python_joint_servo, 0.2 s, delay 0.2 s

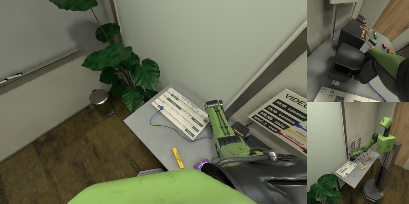R joints 16 24 51 -93 144, 359 -454 35, 10 -5 -99, -90 -43 -7, 10, tips 13 34 123, 25 58 125, 5 60 125, -10 43 56. Torso joints 932. Base. Head -9 57. Camera 116 -9 845, 54 -8 -84, -15 -99 0
arm.servo_j([0.278, 0.414, 0.892, -1.630, 2.515])
arm.gripper.move(0.010)
arm.move_thumb(0.013, 0.034, 0.123)
arm.move_index(0.025, 0.058, 0.125)
arm.move_middle(0.005, 0.060, 0.125)
arm.move_ring(-0.010, 0.043, 0.056)
torso.move(0.932)
base.move(0.000, 0.000, 0.000)
head.move(-0.150, 1.000)

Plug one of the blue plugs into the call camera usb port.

arm.servo_j([0.310, 0.420, 0.844, -1.598, 2.503])
arm.gripper.move(0.000)
arm.move_thumb(0.023, 0.073, 0.102)
arm.move_index(0.020, 0.038, 0.115)
arm.move_middle(0.005, 0.039, 0.113)
head.move(-0.148, 1.000)
